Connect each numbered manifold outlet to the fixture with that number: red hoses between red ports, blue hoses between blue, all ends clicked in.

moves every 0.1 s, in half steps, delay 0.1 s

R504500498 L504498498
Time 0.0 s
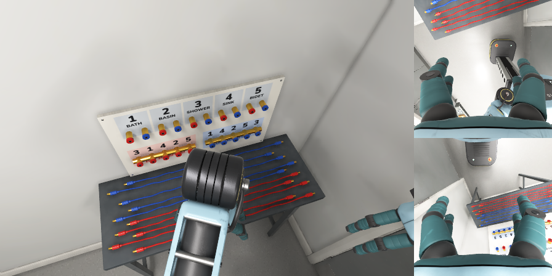C554 R585613278500600500400500498111t519434631i519566631m481566631r481434631e649591253 L502622285500600500600500502112t519566631i519434631m481434631r481566631e490600217

B503502502
B509508507
L500500500 B518517515
B527526522
B536534528
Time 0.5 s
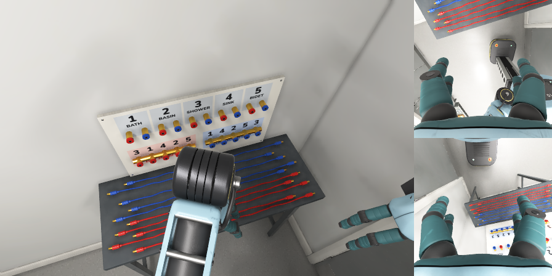C554 R580613281500600500400500495111t519434631i519566631m481566631r481434631e645591258 L497621286500600500600500505112t519566631i519434631m481434631r481566631e487599218

B542540533
R492500504 B545544536
B547545538
B547546538
B546545538
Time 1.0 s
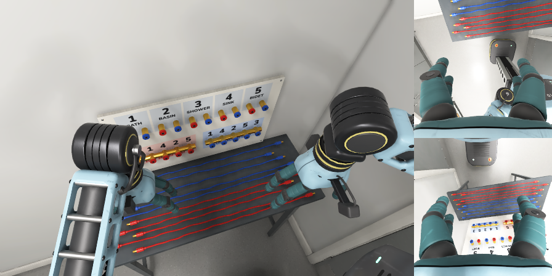C554 R545613302500600500402500483111t519434631i519566631m481566631r481434631e616591284 L462623297500600499598500517112t519566631i519434631m481434631r481566631e464600226

B543541535
B538536531
B531529525
B523522518
B514513511
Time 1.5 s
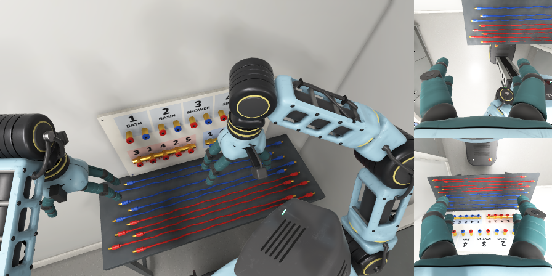C554 R514613316501600500404501472111t519434631i519566631m481566631r481434631e586591307 L432623301501600499596499528112t519566631i519434631m481434631r481566631e442600231

hold
hold
hold
hold
hold
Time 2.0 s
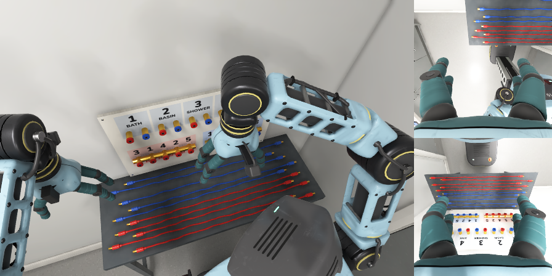C554 R513613316500600500404500470111t519434631i519566631m481566631r481434631e581591310 L431622300500600500596500530112t519566631i519434631m481434631r481566631e438599231

hold
hold
hold
hold
hold
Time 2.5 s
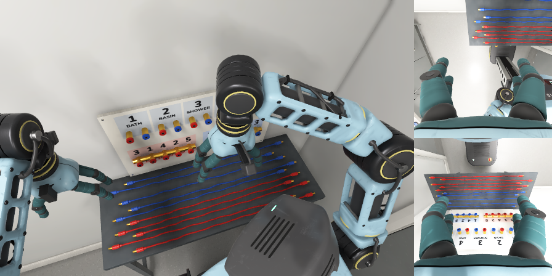C554 R511613316500600500404500470111t519434631i519566631m481566631r481434631e580591310 L430622300500600500596500530112t519566631i519434631m481434631r481566631e438600232

hold
hold
R501498499 L501498499
R503488497e500490500 L504488499e500490500
R506474497e500474500 L506472497e500474500
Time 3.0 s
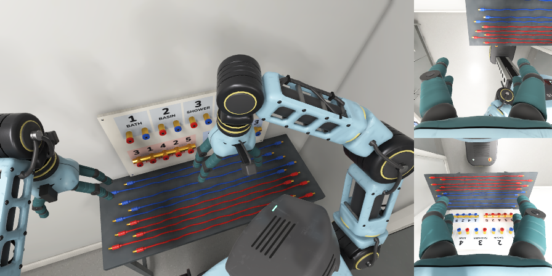C554 R511613316500600500404500470111t519434631i519566631m481566631r481434631e580591310 L430622300501600500596500530112t519566631i519434631m481434631r481566631e438600232

R506456497e500458500 L506456497e500458500
R504442499e496450498 L503442497e503448503
R503436497e493448498 L503436497e503444506
R501440499e494448500 L501438499e501446504
R503444497e497448500 L504442499e500446503
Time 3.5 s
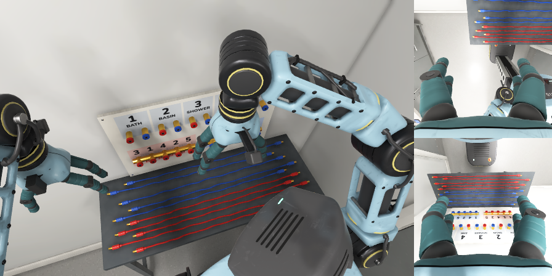C554 R512602316500600500404500470111t519434631i519566631m481566631r481434631e580583310 L430612300500600500596500530112t519566631i519434631m481434631r481566631e438591232

R504448499e500448500 L504446499e500448500
R504448499e500448500 L504448499e500448500
R504448499e499448501 L504446499e500448500
R504446499e499448501 L503446497e500448500
R503450497e501448501 L503450497e499450499
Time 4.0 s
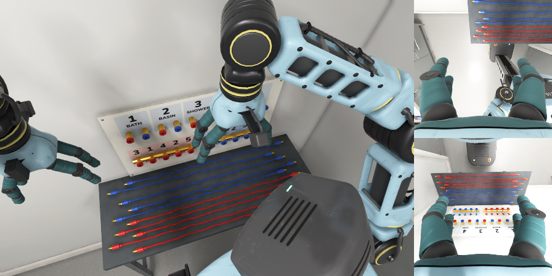C554 R512591316500600500404500470111t519434631i519566631m481566631r481434631e579572310 L430600300500600500596500530112t519566631i519434631m481434631r481566631e438580232

R503462497e506448503 L503462497e496452496
R503478497 L504478499
L504490499
hold
hold
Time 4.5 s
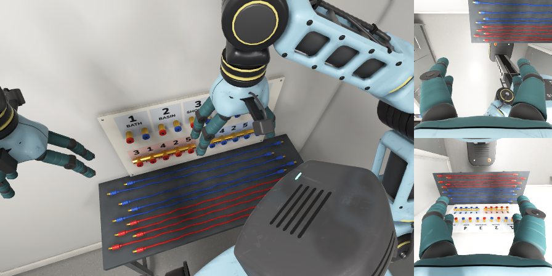C554 R511585316500600500404500470111t519434631i519566631m481566631r481434631e580563310 L430594300500600500596500530112t519566631i519434631m481434631r481566631e438571231

R504498499 E493503
E471514
E440529
E412543
E401548
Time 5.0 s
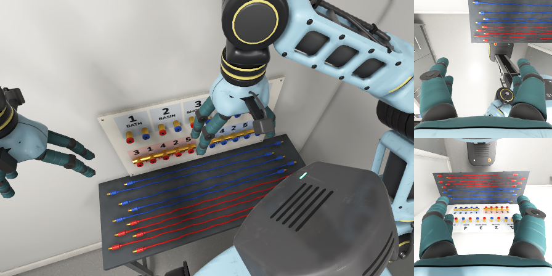C554 R511585316500600500404500470111t519434631i519566631m481566631r481434631e580563310 L430594300500600500596500530112t519566631i519434631m481434631r481566631e438571232

E412542
E442528
hold
hold
hold
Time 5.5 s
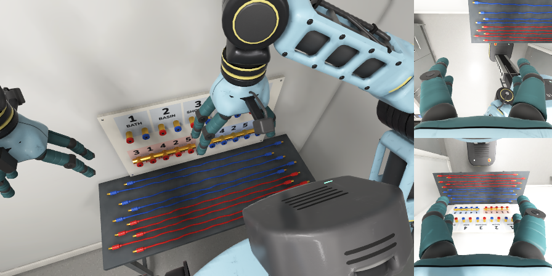C554 R512585316500600500404500470111t519434631i519566631m481566631r481434631e580563310 L430594300500600500596500530112t519566631i519434631m481434631r481566631e438571232

hold
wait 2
R515514499497506501500t500506500i500494500m500494500r500506500e518504516 L512512495499494496500t500494500i500506500m500506500r500494500e484510497
R527530500495512503500t500512500i500488500m500488500r500512500e538510533 L521524494499488489500t500488500i500512500m500512500r500488500e473522493
R539546504494518505500t500512500e555520551 L529538495499482483500t500488500i500512500m500512500r500488500e468528488
R544554508494524506500t500511500i500489500m500489500r500511500e561530559 L537544497498478479500t500489500i500511500m500511500r500489500
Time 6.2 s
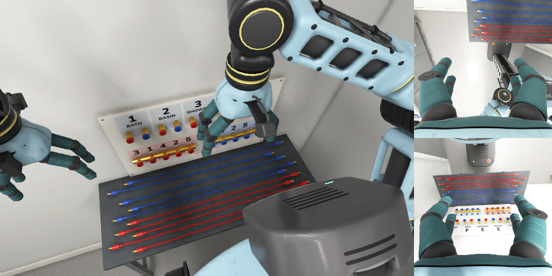C554 R514588316499600498403499474100t519442632i519559632m481559632r481441632e583564312 L432597300504600499594496534101t519558631i519441631m481441631r481559631e436573231

R549560511494528506500t500511500i500489500m500489500r500511500e569536560 L542550499500476475500t500489500i500511500m500511500r500489500
R554566515493532508500t500511500i500489500m500489500r500511500 L548554501501472471500t500489500i500511500m500511500r500489500
R558574521495534509500t500511500i500489500m500489500r500511500 L551558504500468466500t500489500i500511500m500511500r500489500
R562580524497538510500t500511500i500489500m500489500r500510500 L556558507499464462500t500489500i500511500m500511500r500489500
R566586531497540510500t500511500i500489500m500489500r500511500 L560556511498460460500t500489500i500511500m500511500r500489500
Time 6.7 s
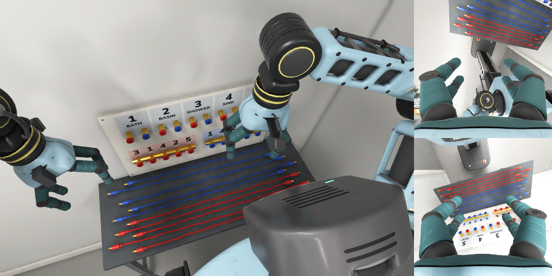C554 R524602320493600495400492496069t519459631i519544632m481544632r481456632e599570323 L441609300524597502583478552069t519542631i519456631m481456631r481544631e431579227

R568590536498542508500t500511500i500489500m500489500r500511500 L562554516499458456500t500489500i500511500m500511500r500489500
R574594544499544508500t500512500i500489500m500489500r500511500e596564516 L564552518496454453500t500488500i500512500m500512500r500488500e481534479
R577598548501546509500t500511499i500488499m500488499r500512499e598570508 L564548522495452448500t500489500i500512500m500512500r500488500e484532478
R584600554504548508500t500506499i500489499m500489499r500511499e601576499 L561542526490448444500t500494500i500511500m500511500r500489500
R587602555506548508500t500504500i500494500m500494500r500506500e598580487 L558536529487446441500t500496500i500506500m500506500r500494500
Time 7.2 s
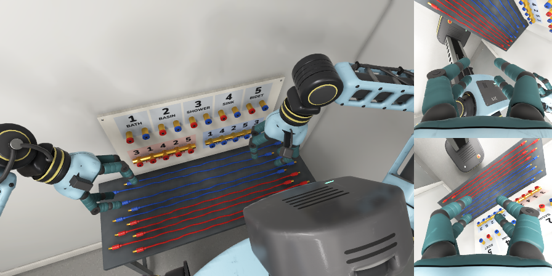C554 R539623329484599499405485529036t519475631i519528631m481528631r481472631e620582327 L455620305554584512550457575036t519525631i519472632m481472632r481528632e427586223

R592602561508548507500t500500501i500498500m500498500r500502500e595588478 L550530533484444438500t500496499i500505499m500505499r500495499
R595604564509546505500t500507498i500490497m500490497r500510497 L544526535480442437500t500490497i500513496m500513496r500487496
R598604567510546503500t500501500i500498500m500498500r500502500 L534520538477442434500t500499500i500501500m500501500r500499500
R602602568512544502500 L525518541473442433500
R604600569514542502500 L511516543469444432500
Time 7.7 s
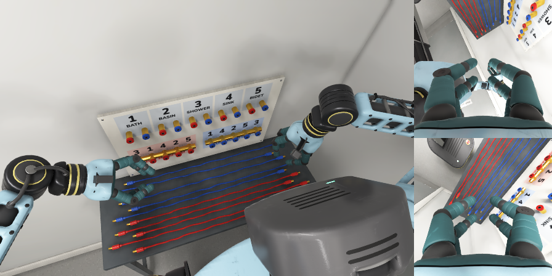C554 R558645343480598510422478558023t519480630i519520630m481520630r481480630e641603322 L465626313578555530493460591020t519518630i519482630m481482630r481518630e424592220

R606598569515540500500 L501516544465444430500
R606596569515538499500 L490518545464446430500t500501500i500499500m500499500r500501500
R607592567516534497500 L481522546463448432500
R603588564516532497500 L471526545462450434500
R602582562516528497500 L465528544462452435500
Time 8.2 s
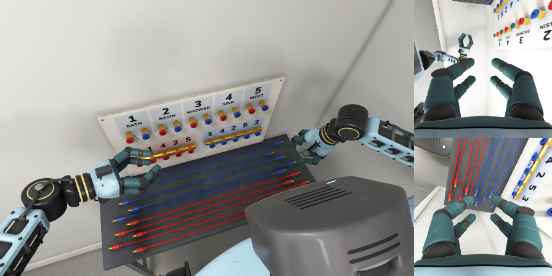C554 R580666358483595524441470575027t519478631i519522631m481522631r481478631e653627308 L465629324582524552446501584027t519522631i519478631m481478631r481522631e421597220

R597576558516524497500 L460532540461456437500
R592570554514520494500 L457534535462460442500
R584564547514518496500 L457538530464464447500
R577556543512514495500 L457538528468466450500
R568548538512512495500 L461538523472470457500
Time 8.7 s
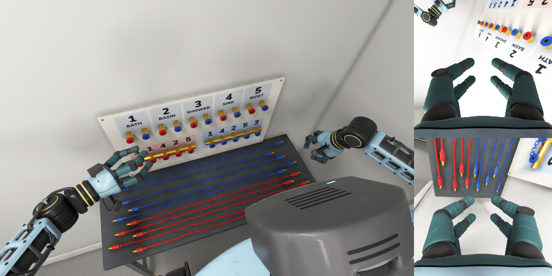C554 R599682370489593536454463581027t519478631i519522631m481522631r481478631e656637294 L455636333569508572435550557028t519522631i519478631m481478631r481522631e417602222

R557540531509508497500 L467534519476476463500
R538526520507506498500 L478522510484484476500
hold
L496502499
R503500499501500498500
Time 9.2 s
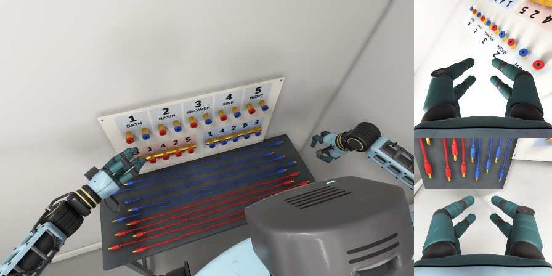C554 R608689375492591541457460581027t519478631i519522631m481522631r481478631e656639290 L450641337560505580441570541028t519522631i519478631m481478631r481522631e415606223

hold
R501498498
hold
L501498496
L502496494
hold
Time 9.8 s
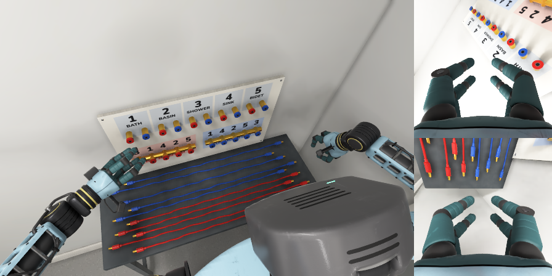C554 R608688376493591541457460581027t519478631i519522631m481522631r481478631e656639290 L450641337560505580441569540028t519522631i519478631m481478631r481522631e415606223

hold
hold
hold
R502504492496502499500 L469532513486480512500
R507510485493502496500 L435562528472462523500
R508514482491504495500 L405584529463446532500
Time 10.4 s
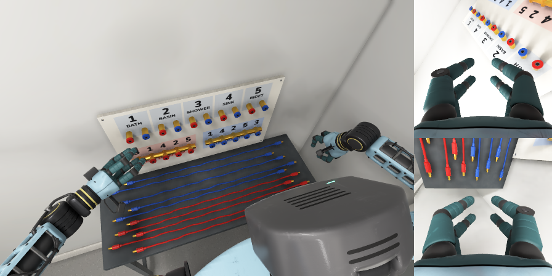C554 R609689375493591541457460581027t519478631i519522631m481522631r481478631e656639290 L449642337558507581439569538028t519522631i519478631m481478631r481522631e416605223

R507516479491504495500 L391588520460442533500
R507516477491504495500 L384586503457440535500
R505518477490504497500 L380580489457438535500
R505518477490504497500 L379572472456436532500
R503520476490506497500 L382564461458436527500
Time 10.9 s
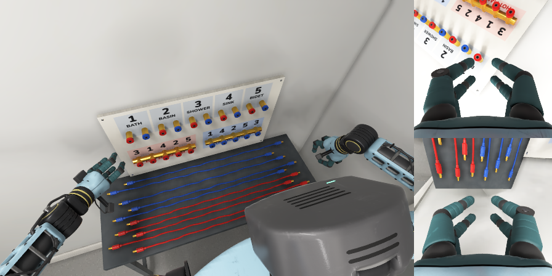C554 R610692371497594535458467585027t519478631i519522631m481522631r481478631e656638290 L425661341516541590418556490028t519522631i519478631m481478631r481522631e416605223

R502520475490506497500e501490504 L401556454462440515500
R500520475490506497500e503484505 L425550453469442505500
R500522475490504497500 L451546451474446496500
R500522473490504497500 L468546450478446489500
R500522473490504499500 L485550447480448483500
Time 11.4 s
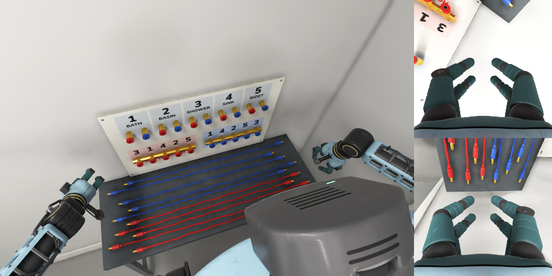C554 R610697366500596528461474588027t519478631i519522631m481522631r481478631e656636290 L405674333476563574427539443028t519522631i519478631m481478631r481522631e415608222

R498522472490506499500 L500554446479448479500
R498522472490506499500e499488508 L516558444479450474500
R498522472490506499500e499486510 L527560441480450471500
R496522472490504499500 L538562441479452468500
R496522472488504498500 L547562439479454468500
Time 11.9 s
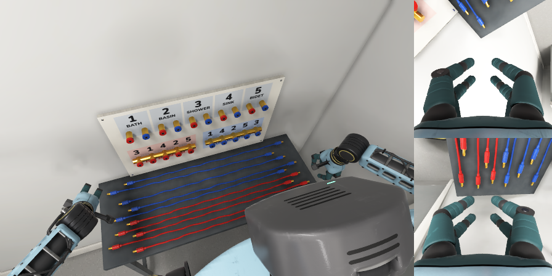C554 R610702360502598521464482592027t519478631i519522631m481522631r481478631e657634291 L404686321463578551461537416028t519522631i519478631m481478631r481522631e414611224

R496522472488504498500 L557562438477456467500
R497520470488504498500 L566560437474458469500
R496520472490504499500 L571556436472462468500
R496518472489504501500 L573552435470464469500
R497518470487504500500 L576546434469468471500
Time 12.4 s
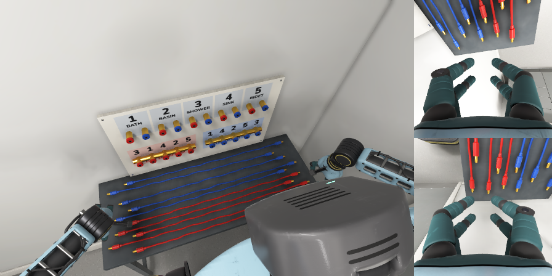C554 R609707354504599512467490594027t519478631i519522631m481522631r481478631e656633293 L416700307471592525498525403028t519522631i519478631m481478631r481522631e411616227

R495516469487504500500 L574540433468470475500
R495516471487504500500 L570534438469474478500
R492514472489502501500 L566528450473478479500
R490512478491502503500 L564524476486484479500
R486510483494502505500 L563520499498488479500
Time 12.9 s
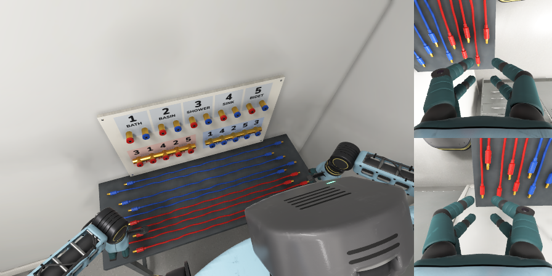C554 R608711348504600503470498595027t519478631i519522631m481522631r481478631e656632294 L432709293486599499522502403028t519522631i519478631m481478631r481522631e410623231

R485510487496502505500e502490507 L559518512509490480500
R487512489498502506500e499490510 L550518516510492482500
R492532493e497486522 L532534510
R497554497e494490534 L515556505
R501572498e489492547 L506574500
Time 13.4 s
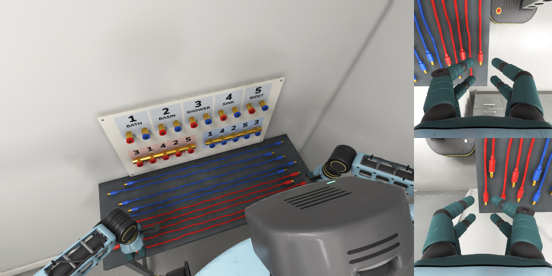C554 R605714346501600500471500596027t519478631i519522631m481522631r481478631e656631296 L444713295499600500529500404028t519522631i519478631m481478631r481522631e409628234

R501576498 L500578500
R501564498 L501564498
R501546498 L501546498
R499524496 L501524496
hold
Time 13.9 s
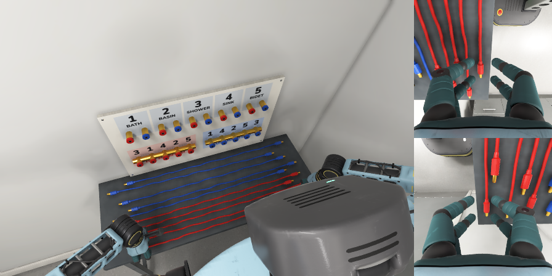C554 R605728346500600500471500596027t519478631i519522631m481522631r481478631e654630306 L444728295500600500530500404028t519522631i519478631m481478631r481522631e409637237

hold
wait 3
L501500498
hold
hold
hold
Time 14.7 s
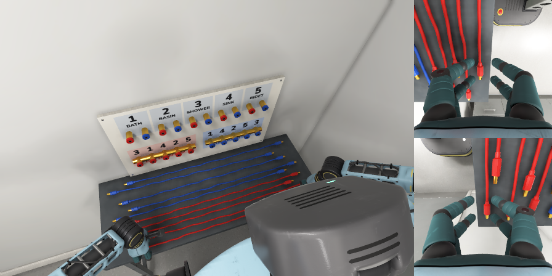C554 R605729346500600500471500596027t519478631i519522631m481522631r481478631e653630306 L444729295500600500530500404028t519522631i519478631m481478631r481522631e409638237

R499506502 L500508500500498500500
R496514505500498500500 L501516504
R495520509 L500522506501496498500
R494522511 L503524505
R496524507 L501526503
R497528501 L503528499
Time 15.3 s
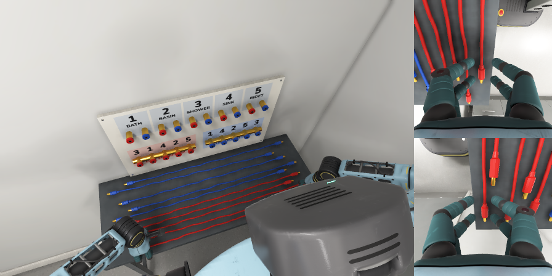C554 R604732347500600500470500595027t519478631i519522631m481522631r481478631e652631310 L444732296500600500531500405028t519522631i519478631m481478631r481522631e410641238

R499528497 L499528497
R501526498 L501526498
R501516498 L501518498
hold
Rt500505500i500495500m500495500r500505500 Li500504500m500504500r500495500
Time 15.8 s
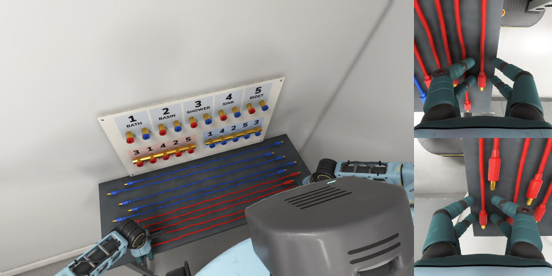C554 R604737348500600500470500595027t519478631i519522631m481522631r481478631e650632314 L444737296500600501531500405028t519522631i519478631m481478631r481522631e410644239

Ri500495500
Lr500499500
Rt500505500i500495500m500495500r500505500 Li500504500
R502508501500500500500t500505500i500495500m500495500r500505500 L501508498i500504500m500504500
Rt500505500m500495500r500505500 Lt500499500i500501500m500500501r500498499
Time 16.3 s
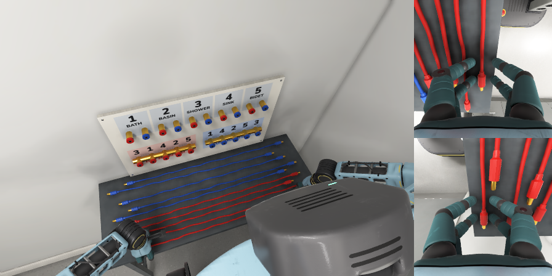C554 R604737347500600500470500595019t519482631i519518631m481518631r481482631e650632314 L444737296500600501531501405026t519522631i519480631m481480631r481522632e410644239

Rt500505500i500495500m500495500r500505500 Lt500490497i500513496m500513496r500484495
Rt500505500i500495500m500495500r500505500 Lt500481493i500525489m500525489r500472488
Rt500505500m500499500r500505500 Lt500476489i500532482m500533482r500464481
Rt500505500i500495500r500499500 Lt500480491i500523486m500524486r500468483
Rt500505500i500495500r500499500 Lt500480491i500517490m500524487r500469483
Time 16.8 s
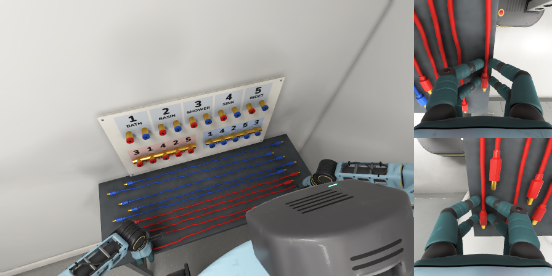C554 R604737347500600501470499595006t519489631i519512631m481515631r481487631e650632314 L445738295501600500531500405003t519516629i519497625m481491627r481516629e410644239

Rt500505500i500495500m500499500 Lt500481492m500523487
Rt500505500i500494500
Rt500506500
Rt500506498i500492497m500493498r500507498
Rt500515492i500479489m500479491r500520491
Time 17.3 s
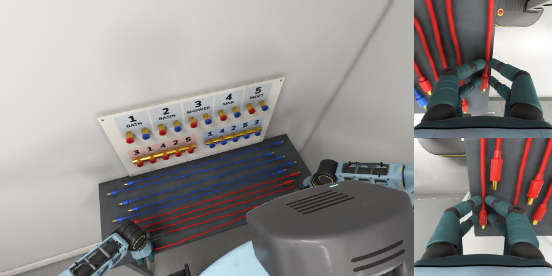C554 R604737347499600500470500595003t519492632i519511632m481515632r481486631e650632314 L445738295501600499531499405002t519516629i519497625m481491627r481515629e410644239

Rt500523486i500467479m500468482r500532482
Rt500526484i500463475m500466479r500534479 Lr500468483
R499500504 L496492511
R499482504i500464476 L496474511t500480491
R499460504 L498452512m500524486
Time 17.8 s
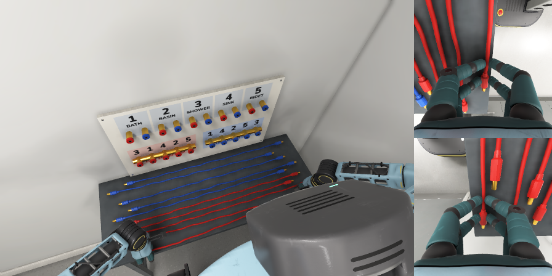C554 R604737347500600500470500595002t519492632i519510632m481512631r481489631e650632314 L445738295501600499531499405002t519516629i519497625m481491627r481515630e410644239

R498440499 L500438506i500518489
R499444496 L503444497t500481491r500467481
R500464494 L504464495
hold
R498496499
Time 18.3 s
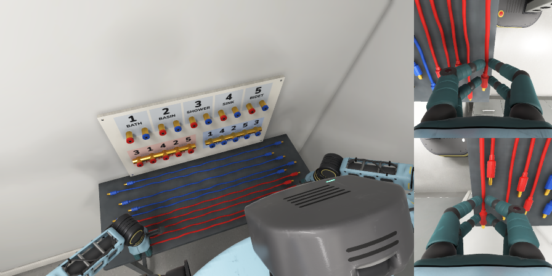C554 R604728348500600500470500595002t519492632i519510632m481512631r481489631e653630307 L445728296500600500531500405002t519514629i519496625m481491627r481515630e409638238

hold
hold
hold
R501500496
L499500496
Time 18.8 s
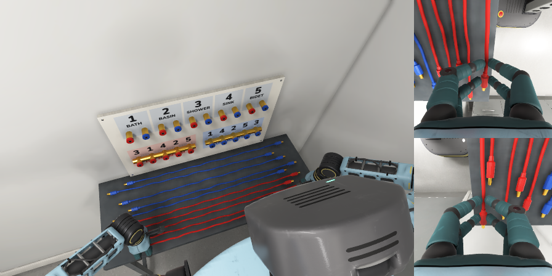C554 R603727348500600500470500595002t519492632i519510632m481512631r481489631e653630307 L445727296501600500531500405002t519514629i519496626m481491627r481515630e409638238

hold
R501500498
hold
hold
R494486498500492500500 L502492501500506500500
R486468498500486500500 L505480506500514500500
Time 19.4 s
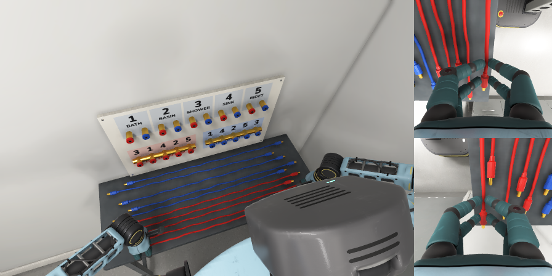C554 R603727347500600500470500595002t519492632i519510632m481512631r481489631e653630307 L445728296501600500531500405002t519514629i519496626m481491627r481515630e409638238

R475444500500474500500 L507464513500526500500
R466424502500464500500 L509452518500536500500
R460412502500458500500 L512442521500542500500
R457404503500454500500 L514440521500544500500
R455402503500454500500 L514438521500546500500
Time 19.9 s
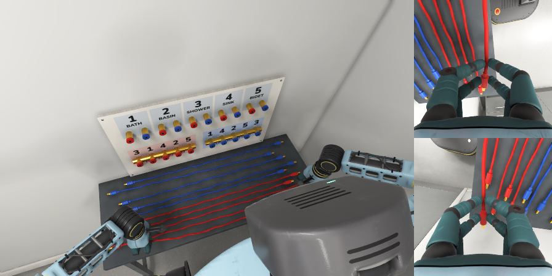C554 R597714348500600500449500586002t519492632i519511632m481512631r481489631e654629306 L447719300500600500509500400002t519514629i519496626m481491627r481515630e409637238

R455400503500454500500 L514438521500546500500
R455402503498454499500t500525485 L514436523500548500500
R453402502497452501500 L514438523500546500500
R445404501497452501500 L512442527500546500500
R436408503499454502500 L512448529500546500500
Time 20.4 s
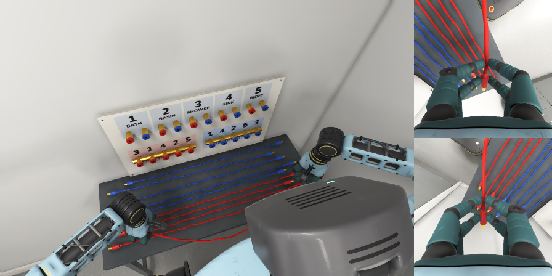C554 R587692349500600500423500564002t519492632i519511632m481512631r481489631e653627309 L450705305500600500475500403002t519514629i519496626m481491627r481515630e409637241

R419418504500456500500 L512460535500546500500e501518538
R406428504500458500500 L510470541500544500500m500525486e503524545
R392442503500460500500 L508486547500540500500e505528550
R386454504500464500500e414462599 L508496549500536500500
R382462502499468502500 L508504549500534500500
